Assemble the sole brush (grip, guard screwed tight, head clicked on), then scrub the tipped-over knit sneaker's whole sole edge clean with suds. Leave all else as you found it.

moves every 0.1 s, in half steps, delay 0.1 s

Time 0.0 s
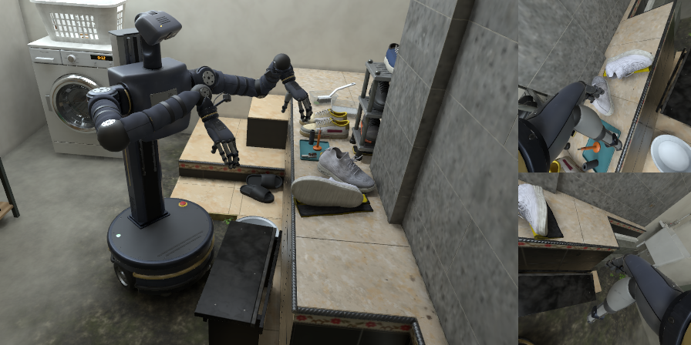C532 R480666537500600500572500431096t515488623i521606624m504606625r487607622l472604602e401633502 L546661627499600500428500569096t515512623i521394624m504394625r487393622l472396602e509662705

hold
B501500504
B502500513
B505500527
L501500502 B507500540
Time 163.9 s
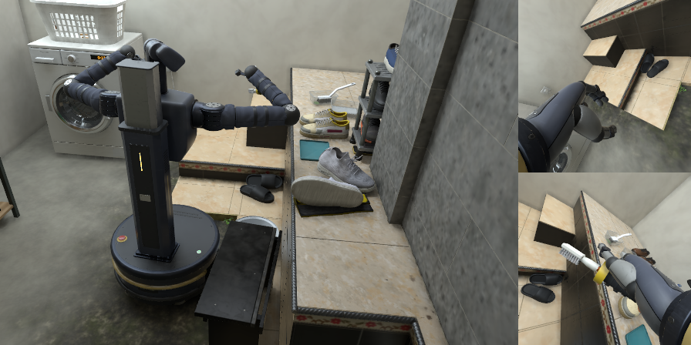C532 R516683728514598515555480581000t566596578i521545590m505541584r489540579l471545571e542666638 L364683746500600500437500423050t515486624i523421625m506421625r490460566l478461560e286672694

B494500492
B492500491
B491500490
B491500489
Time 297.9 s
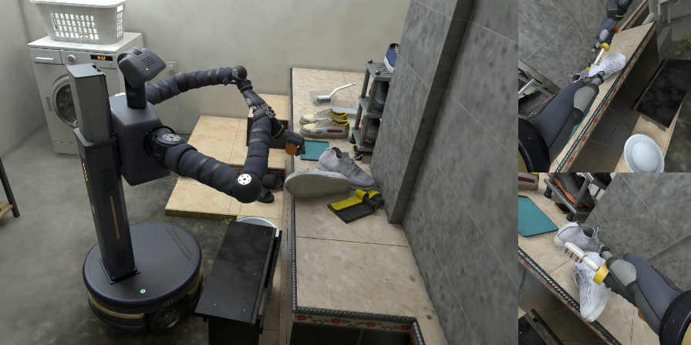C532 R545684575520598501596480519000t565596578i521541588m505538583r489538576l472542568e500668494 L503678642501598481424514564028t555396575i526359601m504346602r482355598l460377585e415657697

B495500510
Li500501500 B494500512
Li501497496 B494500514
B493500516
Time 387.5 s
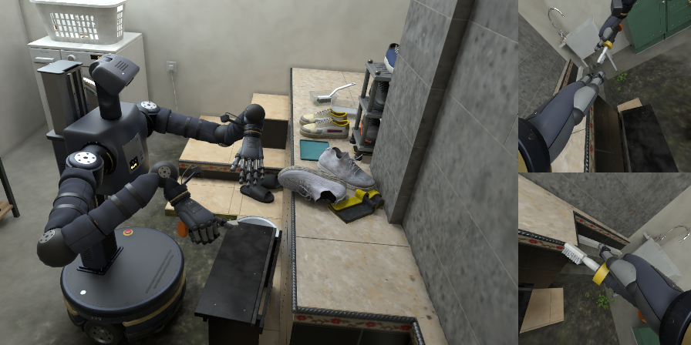C532 R476684448515598485580479444000t565596578i521542588m505538583r489538576l471541567e388671424 L496677526487598485491514599029t555396574i527357597m504346602r482355598l460377585e474682612

B500500516
B500500515
B500500514
B500500512
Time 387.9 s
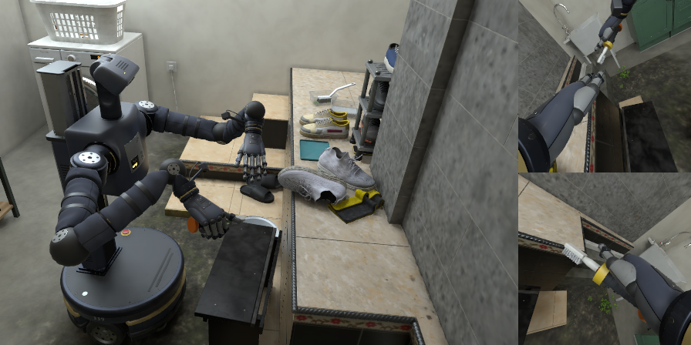C532 R481684454516598486583479448000t565596578i521542588m505538583r489538576l471541567e395671425 L497677533488598485487514598029t555396574i527357597m504346602r482355598l460377585e471682618

B500500510
B500500508
B500500506
hold
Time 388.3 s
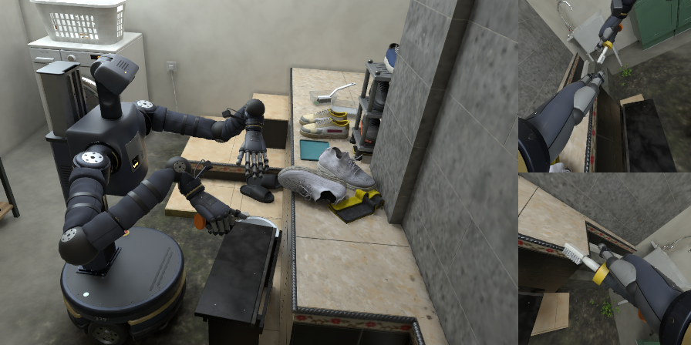C532 R485684458516598487584479450000t565596578i521542588m505538583r489538576l471541567e399671426 L498677537488598484483514598029t555396574i527357597m504346602r482355598l460377585e470682621

B500500501
B500500502
B500500505
B500500509
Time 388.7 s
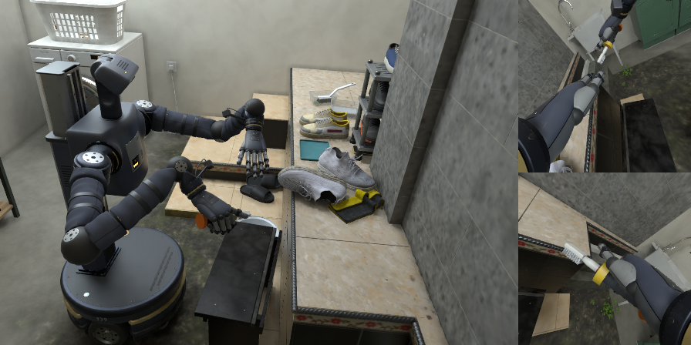C532 R485684458516598487585479451000t565596578i521542588m505538583r489538576l471541567e400671427 L499677538489598484483513598029t555396574i527357597m504346602r482355598l460377585e469682622

B500500511
B500500513
B500500514
B500500515
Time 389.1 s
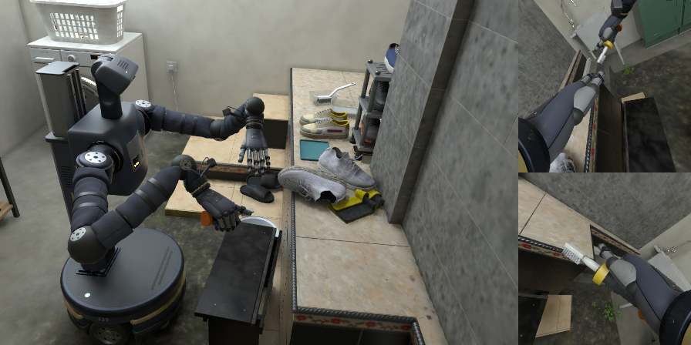C532 R489684462517598487586479454000t565596578i521542588m505538583r489538576l471541567e405671428 L499677542489598484480513597029t555396574i527357597m504346602r482355598l460377585e467682625

B500500516
B500500517
B500500517
B500500516
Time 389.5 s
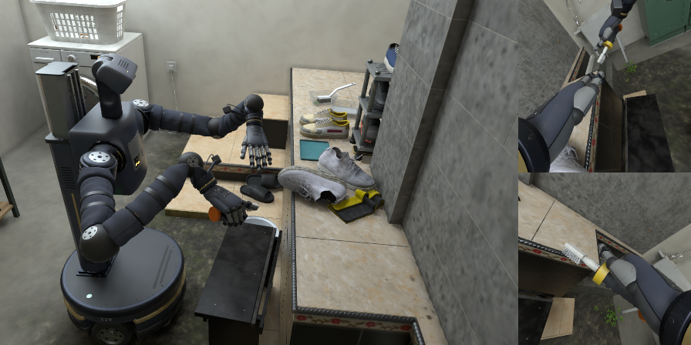C532 R493684468517598488588479458000t565596578i521542588m505538583r489538576l471541567e411671430 L500677548490598484475514596029t555396574i527357597m504346602r482355598l460377585e464682630

B500500515
B500500513
B500500512
B500500510
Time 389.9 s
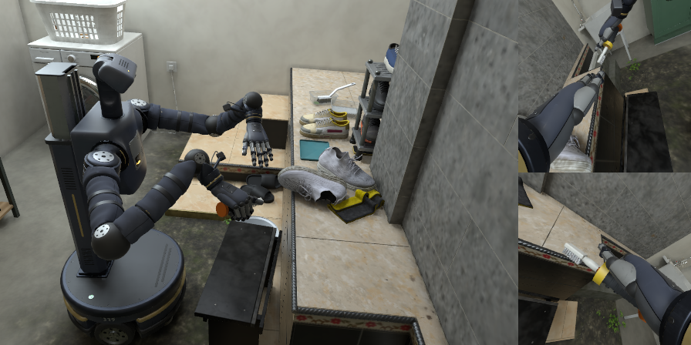C532 R498684474518598489590479462000t565596578i521542588m505538583r489538576l471541567e417671432 L501677555491598483471514595029t555396574i527357597m504346602r482355598l460377585e461682634

B500500507
B500500504
hold
B500500502
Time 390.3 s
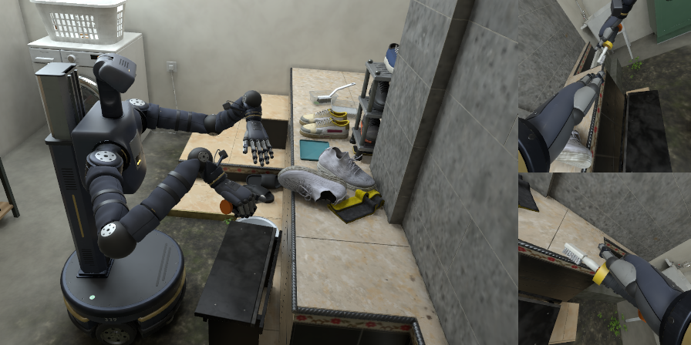C532 R500684477518598489591479464000t565596578i521542588m505538583r489538576l471541567e420671433 L501677558491598483468514594029t555396574i527357597m504346602r482355598l460377585e459682636

B500500505
B500500508
B500500511
B500500513
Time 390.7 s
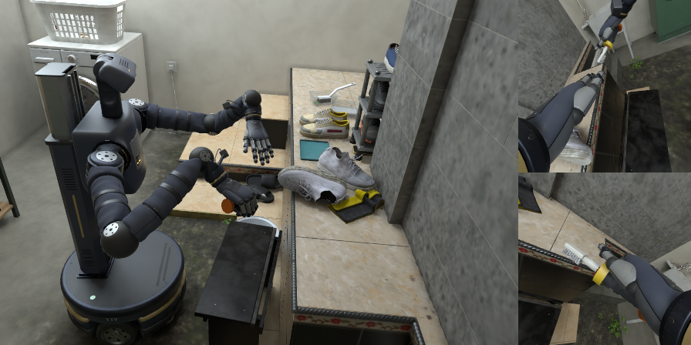C532 R501684479518598490591479465000t565596578i521542588m505538583r489538576l471541567e422671434 L501677560491598483467513593029t555396574i527357597m504346602r482355598l460377585e458682638

B500500515
B500500516
B500500516
B500500515
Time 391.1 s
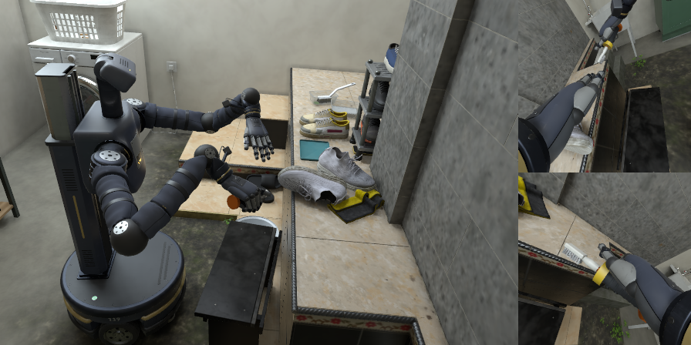C532 R504684485519598490593479469000t565596578i521542588m505538583r489538576l471541567e428671437 L501677566492598482463514592029t555396574i527357597m504346602r482355598l460377585e455682642

B500500513
B500500510
B500500507
hold
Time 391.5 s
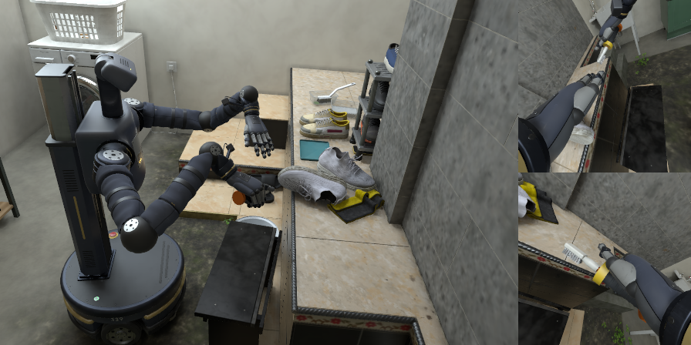C532 R507684491519598491594479473000t565596578i521542588m505538583r489538576l471541567e433671439 L501677571493598482459514590029t555396574i527357597m504346602r482355598l460377585e452682645

hold
B501500500
hold
B502500501
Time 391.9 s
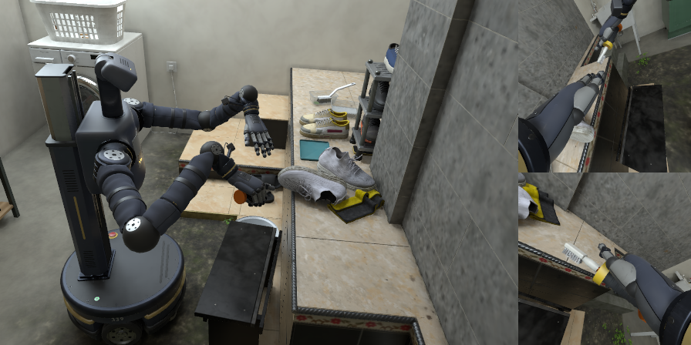C532 R508684492519598491594479474000t565596578i521542588m505538583r489538576l471541567e434671440 L501677572493598482459514590029t555396574i527357597m504346602r482355598l460377585e451683646

B503500502
B504500502
B504500502
B504500503
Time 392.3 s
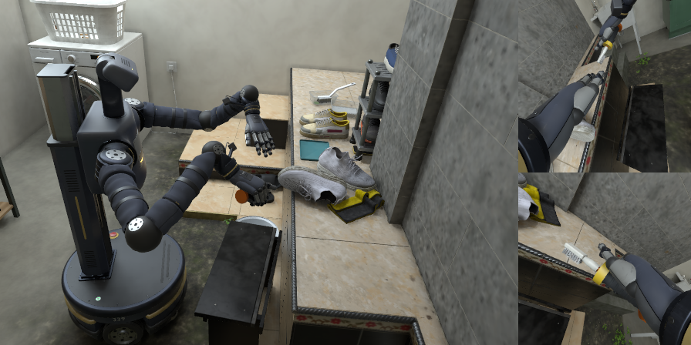C532 R510684493519598491594479474000t565596578i521542588m505538583r489538576l471541567e435671440 L502677573493598482459514590029t555396574i527357597m504346602r482355598l460377585e452682646

B505500503
B506500503
B507500504
B507500504
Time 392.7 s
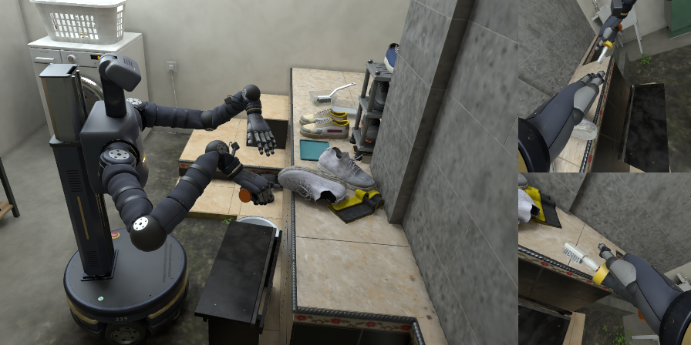C532 R512684494519598491595479475000t565596578i521542588m505538583r489538576l471541567e438671441 L504677574493598482458514590029t555396574i527357597m504346602r482355598l460377585e454682647

B508500504
B508500504
B508500505
B509500505
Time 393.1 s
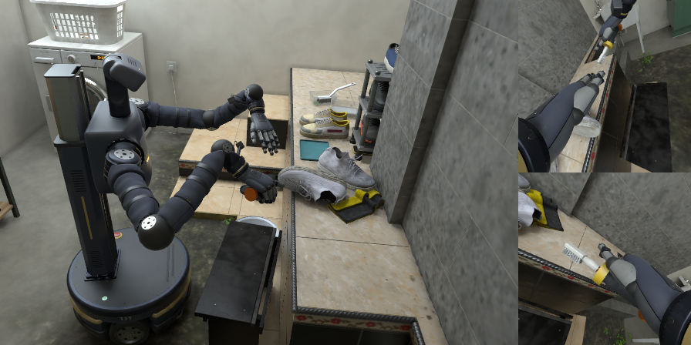C532 R516684496519598492595479476000t565596578i521542588m505538583r489538576l471541567e443671443 L507677576493598482457514589029t555396574i527357597m504346602r482355598l460377585e456682649

B510500505
B510500505
B510500505
B510500506
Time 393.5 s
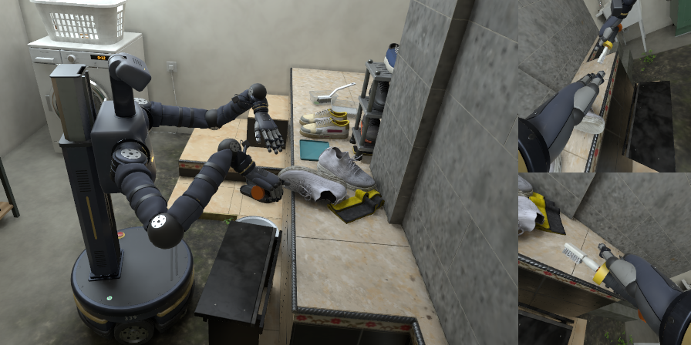C532 R522684499519598492595479477000t565596578i521542588m505538583r489538576l471541567e449671444 L511677579494598482455514588029t555396574i527357597m504346602r482355598l460377585e459682651

B510500506
B511500506
B511500506
B511500506
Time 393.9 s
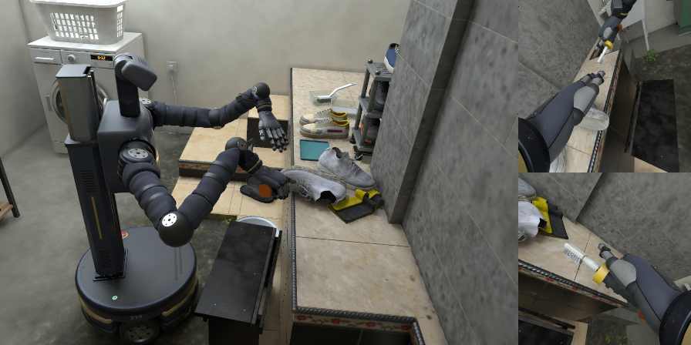C532 R527684503519598492596479479000t565596578i521542588m505538583r489538576l471541567e456671447 L515677583494598482454514588029t555396574i527357597m504346602r482355598l460377585e462682653

B511500506
B511500505
B510500506
B510500506
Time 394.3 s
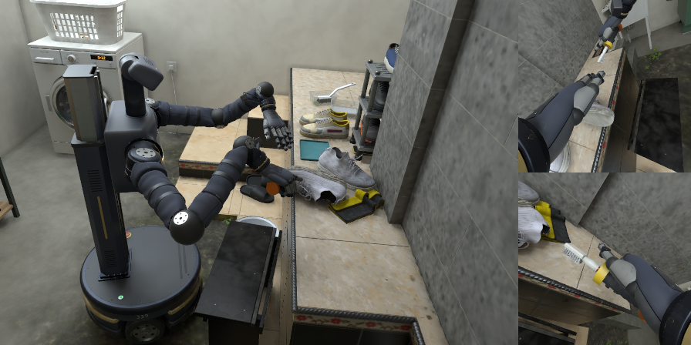C532 R533684507520598493596479481000t565596578i521542588m505538583r489538576l471541567e462671449 L520677586494598482452514587029t555396574i527357597m504346602r482355598l460377585e465682656

B511500506
B511500505
B510500505
B510500505
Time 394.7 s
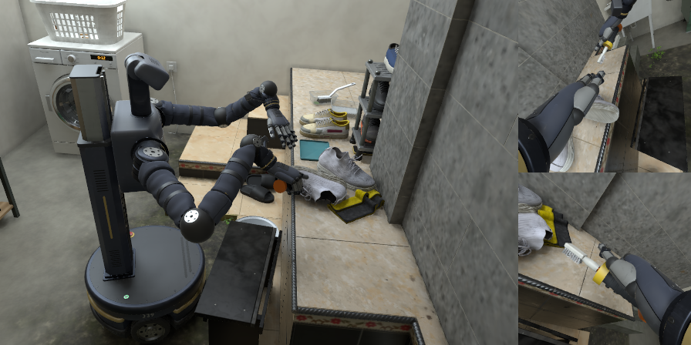C532 R538684510520598493596479482000t565596578i521542588m505538583r489538576l471541567e469671452 L524677589495598481451514586029t555396574i527357597m504346602r482355598l460377585e468682658

B510500506
B509500506
B509500505
B509500504
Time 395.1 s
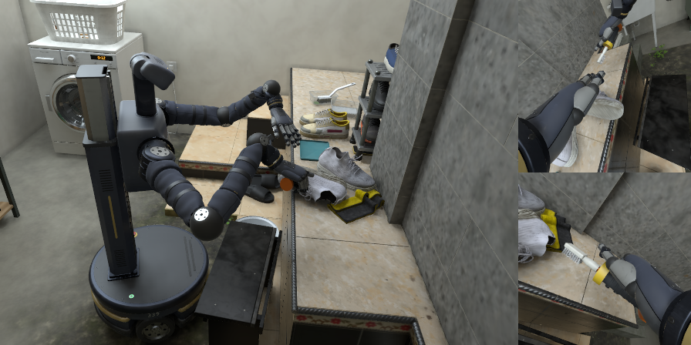C532 R544684514520598493597479484000t565596578i521542588m505538583r489538576l471541567e475671454 L528677593495598481449513585029t555396574i527357597m504346602r482355598l460377585e470682661

B508500504
B507500504
B507500504
B507500504
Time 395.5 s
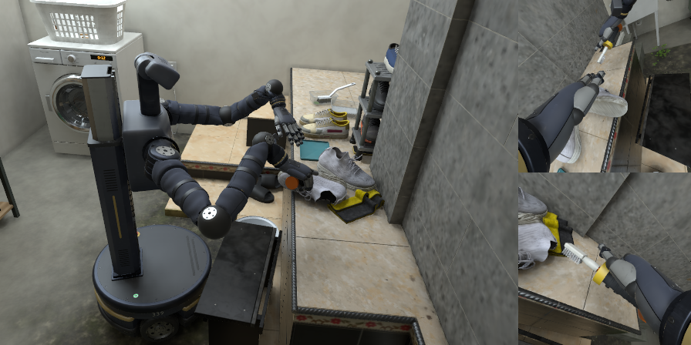C532 R548684517520598494597479485000t565596578i521542588m505538583r489538576l471541567e480671456 L531677595495598481448514584029t555396574i527357597m504346602r482355598l460377585e473682663

B506500503
B505500503
B505500502
B505500502
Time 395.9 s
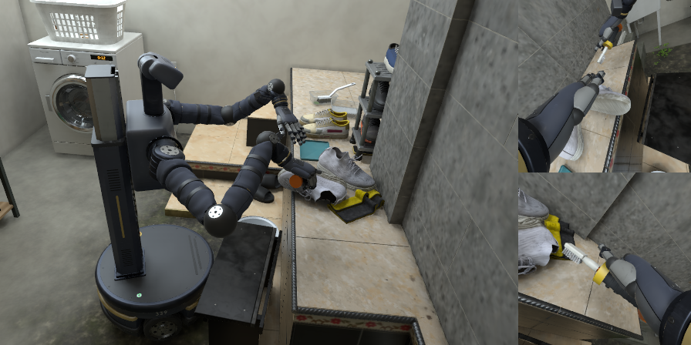C532 R551684519520598494597479486000t565596578i521542588m505538583r489538576l471541567e484671458 L533677598495598481447514584029t555396574i527357597m504346602r482355598l460377585e474682664

B504500502
hold
B502500501
hold
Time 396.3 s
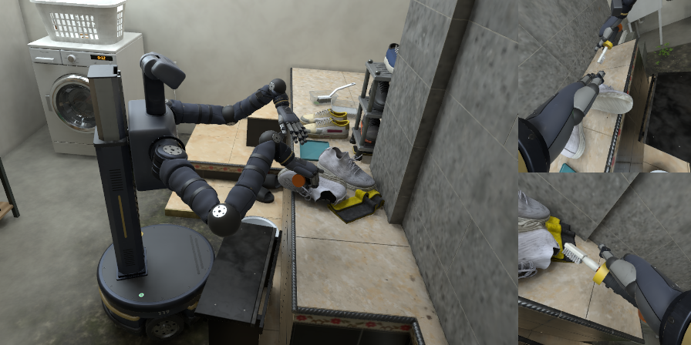C532 R553684520520598494597479487000t565596578i521542588m505538583r489538576l471541567e486671459 L535677599495598481447513584029t555396574i527357597m504346602r482355598l460377585e475682665

hold
B501500500
B503500501
B503500502
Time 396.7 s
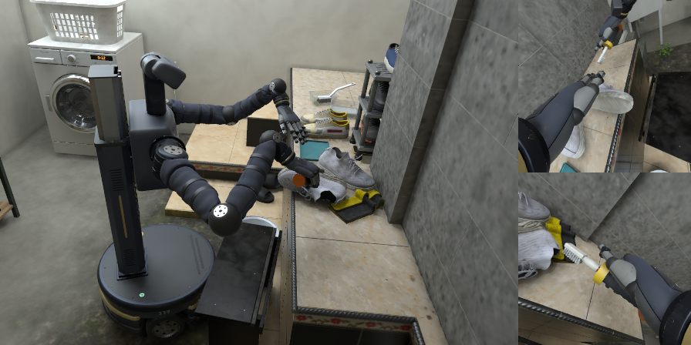C532 R553684521520598494597479487000t565596578i521542588m505538583r489538576l471541567e487671459 L535677599495598481447514584029t555396574i527357597m504346602r482355598l460377585e476682665

hold
hold
hold
hold
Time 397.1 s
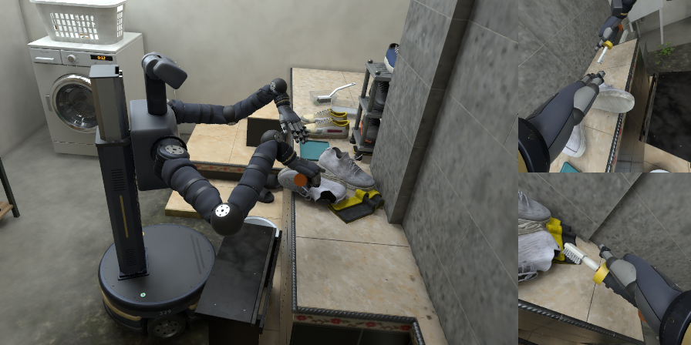C532 R554684522520598494597479487000t565596578i521542588m505538583r489538576l471541567e488671459 L536677600495598481446514583029t555396574i527357597m504346602r482355598l460377585e476682666

hold
hold
hold
R506502510502500501500 L507510495503502499500
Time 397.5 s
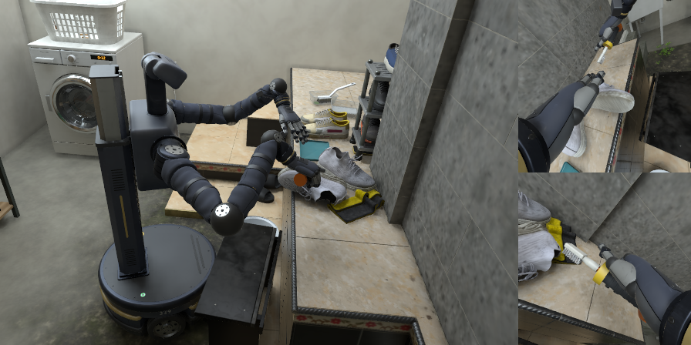C532 R554684522520598494597479487000t565596578i521542588m505538583r489538576l471541567e488671459 L536677600495598481446514583029t555396574i527357597m504346602r482355598l460377585e476682666

R514508521504498502500 L517526488507504499500
R528514539507496504500 L533548479513508497500
R537518555511496505500 L544564471516512495500
R543522562512496506500 L539572475513510496500
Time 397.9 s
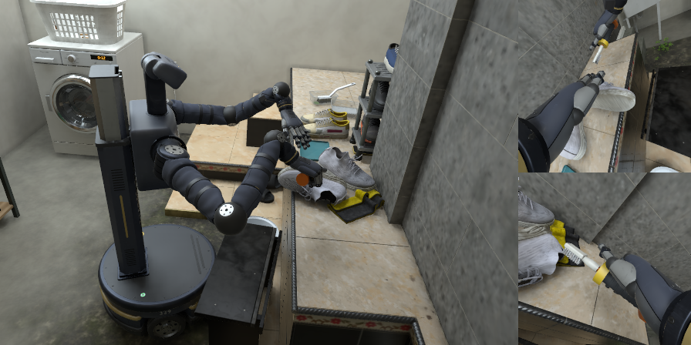C532 R557685526519598497597481488000t565596578i521542588m505538583r489538576l471541567e491673463 L539683598496599487449509586030t555396574i527357597m504346602r482355598l460377585e478683662

R545524566514494507500 L525570486509506496500
R544522567515494505500i500499496m500500497r500501498l500500499 L510560494
R542526564513494505500m500500496r500500497 L503548499
R532536548510496503500i500499495 L500536500
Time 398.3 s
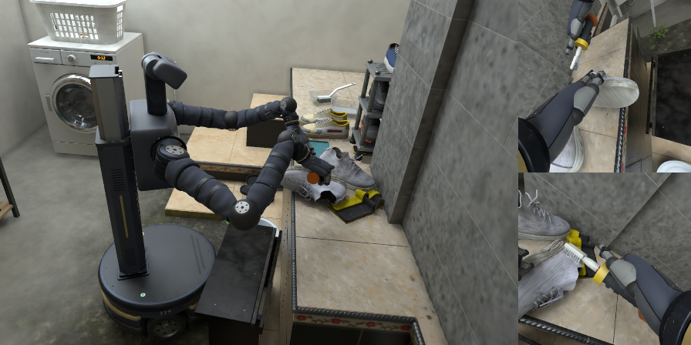C532 R567691541513599508599488490000t565596578i521542588m505538583r489538576l471541567e501677473 L546698594498600494454504589030t555396574i527357597m504346602r482355598l460377585e479686657

R520544531505498503500r500500497 L500526500
R509538513i501498492m500500491r500499495l500500498 L497520501
R503526504503500499500i501498493m500500492 L499518502
R503512499i500499493r500499496 Li499501501
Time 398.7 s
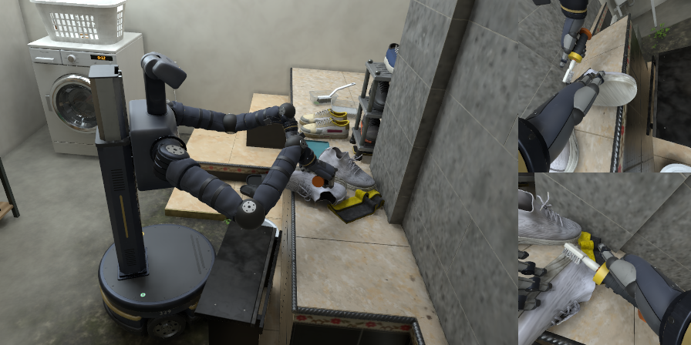C532 R571699549510599513599491492000t565596578i521542588m505538583r489538576l471541568e504681478 L546703594499600492455506589031t555396574i527356596m505345600r483353594l460377585e477690658

Lr499503504
L501512503506500505500m499503503
Li499502502r499504505
Li499502503m498504505r499505506
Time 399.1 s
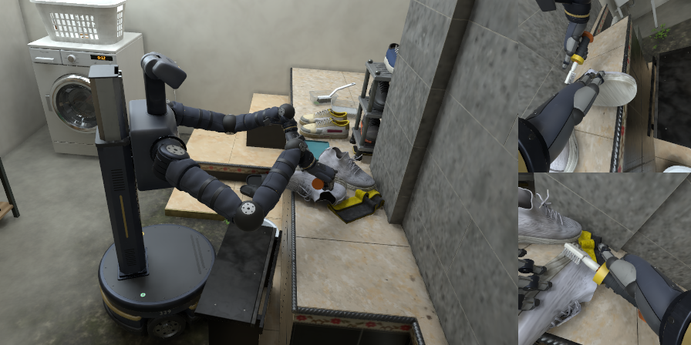C532 R572701549511598514599490492000t565596578i521541588m505538583r489538576l471541567e503682478 L546703594500600492455507589031t555396574i527355595m505344599r483352594l460377585e477691658

Li499502503r499506507
Lm498505505
Lr499506507
R502502501 Li499502502m499505505r499506507
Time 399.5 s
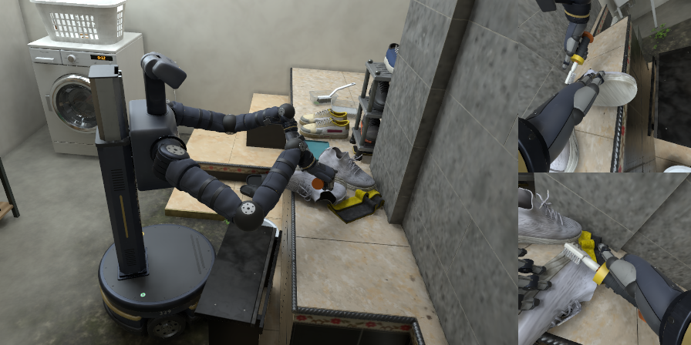C532 R571700549511598514599490492000t565596578i521541588m505538583r489538576l471541567e503682478 L546703594501600492455508589031t555396574i527356596m505345600r483353595l460377585e477691658

R502504501 Lr499507507
Re498492495 Li499502502m499504504
Lm499504505r499507507
Lm499505506
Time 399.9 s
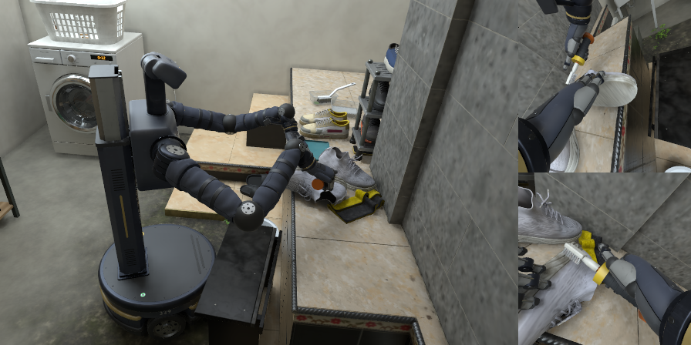C532 R572701549511598514599490492000t565596578i521541588m505538583r489538576l471541567e503681477 L546703594501600491455508589030t555396574i526357597m504346601r482354596l460377585e477691658

Lr500507507
R500502500
R496508500 Li500501502m500504505r500507508
R492514503502498501500 Lr501507508
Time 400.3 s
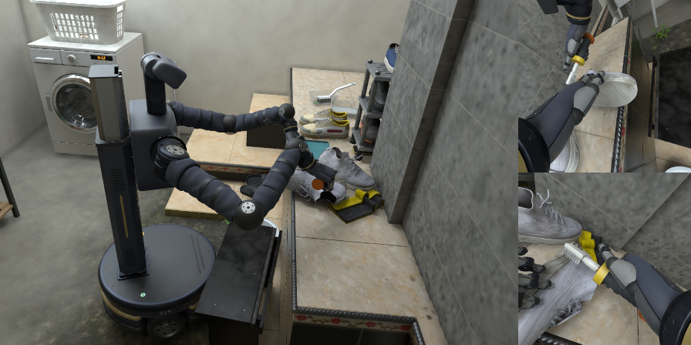C532 R571701549511598514599490492000t565596578i521541588m505538583r489538576l471541567e503681477 L546703594501600491455508589029t555396574i526357597m504347602r482355597l460377585e477691658

R487520504
R487520504502498501500 Li500504504
R491516504502498501500 Li500505505m500504504
R501512503501502498500 Li500504503
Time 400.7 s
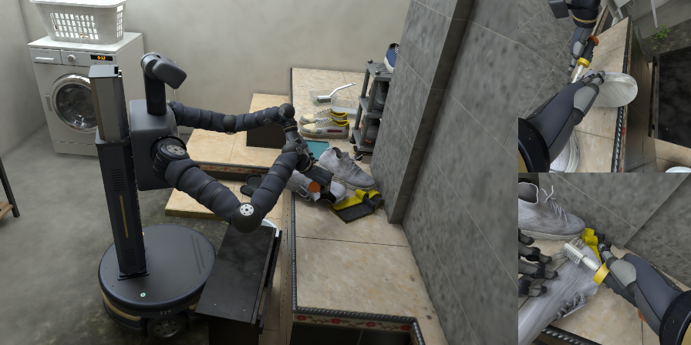C532 R569705549511598515599490493000t565596578i521541588m505538583r489538576l471541567e501683476 L546703594501600491455508589029t555396574i526357598m504346602r482355597l460377585e477691658

R515512501496508496500i500499496m501500497r500501498 Li501500500
R529512501491516487500l500500499 Li501500499
R538516499488526476500
R543514499488528478500
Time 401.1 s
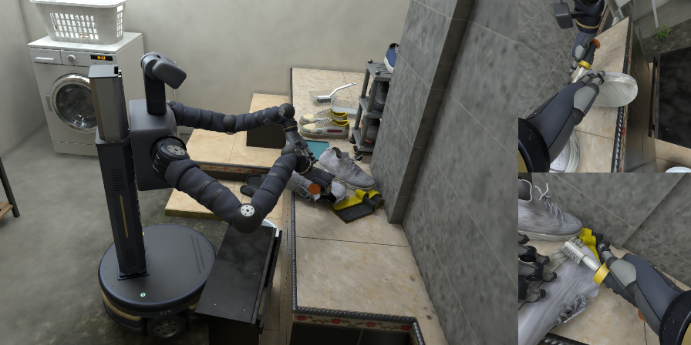C532 R571707550517598512598485487000t565596578i521542588m505538583r489538576l471541568e502684477 L546703594501600491455508589029t555396574i527357597m504347602r482355597l460377585e477691658

R547510499491524495500r500500497
R546504498493518514500 Li501500500
R537500498495510527500i501498492m500500491r500499495l500499498
R522496500498504526500i500499495m500500496r500500497l500500499 Li500500501
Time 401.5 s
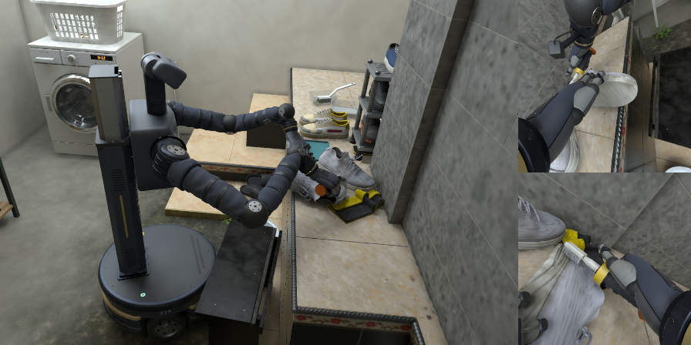C532 R581709549522598502594480471000t565596578i521542588m505538583r489539576l471541568e508686487 L546703594501600491455508589029t555396574i527357596m504347602r482355597l460377585e477691658

R509498500i500499493m500501492r500499496l500500498 Li500500501
Li500501502
hold
Rm500500493
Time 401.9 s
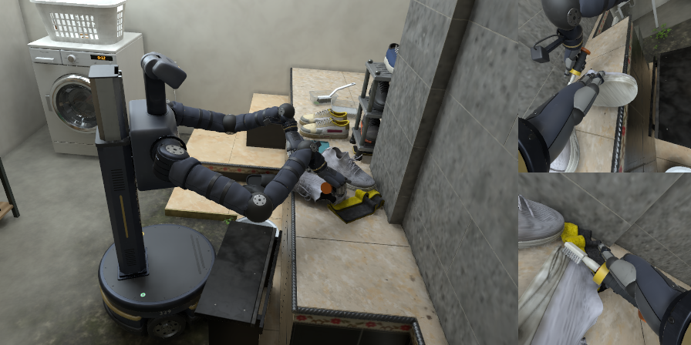C532 R583709549511599501595490470000t565596578i521541588m505538583r489538576l471541567e510684491 L546703594501600491455508589030t555396574i527356597m504347602r482355597l460377585e477691658

Li499500500
R503502499500500504500
R506504501500500509500 Lr501507508
R508506502500498513500
